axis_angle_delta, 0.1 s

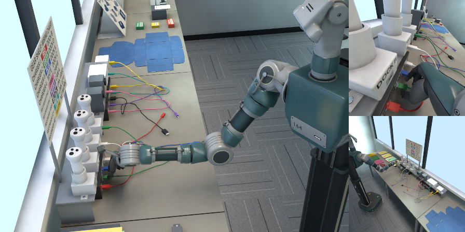R 541 -557 52, 40 -24 -88, -53 -85 0, 14, tips 13 27 124, 15 68 125, 6 44 67, -10 42 60, -22 41 54. Base. Camera 995 636 1168, -45 -69 -57, -82 57 -5

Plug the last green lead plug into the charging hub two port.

position: -0.8 0.4 0.3; rotation: 0.10 0.11 0.99 0.9; gripper: 1.5; thumb: 0.2 -0.1 0.0; index: 0.0 -0.1 0.1; middle: 0.0 0.0 0.3; ring: 0.0 0.0 0.4; little: 0.0 0.0 0.3
base: 0.0 0.0 0.0
